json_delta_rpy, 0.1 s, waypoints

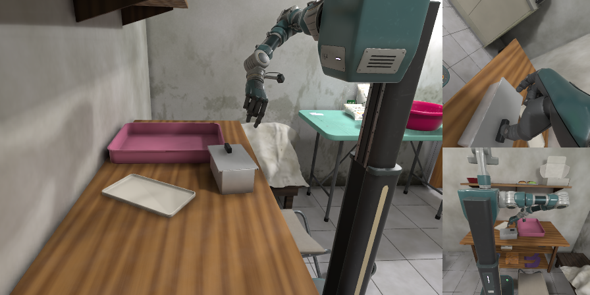R 262 -170 196, 27 11 -96, -11 99 9, 45, tips 15 6 124, 15 88 125, 6 44 74, -10 41 66, -21 39 60. Base. Camera 474 762 476, -11 -92 -37, -99 10 3

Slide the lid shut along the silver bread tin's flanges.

{"done": true}
